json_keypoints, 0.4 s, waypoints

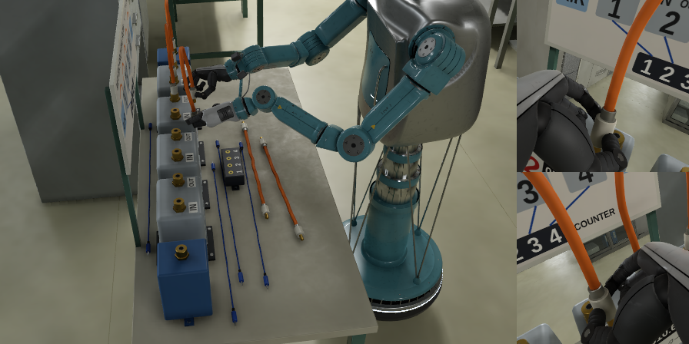R 679 -59 256, 62 60 -51, 71 -71 2, 8, tips 18 31 107, 18 62 108, 7 45 63. L 680 64 254, 64 -57 -51, -70 -70 -10, 7, tips 21 -32 106, 20 -62 108, 6 -45 63. Base. Camera 679 1484 1204, -10 -77 -63, -99 14 -1
{"right": {"points": [605.4, -131.0, 317.2, 669.6, -49.1, 255.8, 689.0, -68.5, 256.3], "thumb": [17.8, 30.7, 106.6], "index": [17.8, 61.6, 108.2], "middle": [6.5, 44.9, 63.0]}, "left": {"points": [602.4, 132.1, 315.2, 670.2, 54.2, 252.7, 689.1, 73.2, 255.4], "thumb": [20.9, -31.6, 106.2], "index": [19.5, -62.4, 107.8], "middle": [6.3, -44.6, 63.1]}, "base": [0.0, 0.0, 0.000]}

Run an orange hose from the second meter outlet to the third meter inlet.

{"right": {"points": [660.8, -120.4, 301.9, 730.7, -40.0, 245.8, 744.9, -54.1, 246.8], "thumb": [19.0, 46.7, 98.4], "index": [21.8, 43.6, 97.2], "middle": [6.5, 44.9, 62.9]}, "left": {"points": [654.1, 117.5, 299.6, 732.1, 45.7, 242.5, 745.7, 59.6, 247.2], "thumb": [21.8, -48.2, 95.5], "index": [20.8, -47.7, 100.8], "middle": [6.3, -44.7, 63.0]}, "base": [0.1, 0.0, 0.000]}
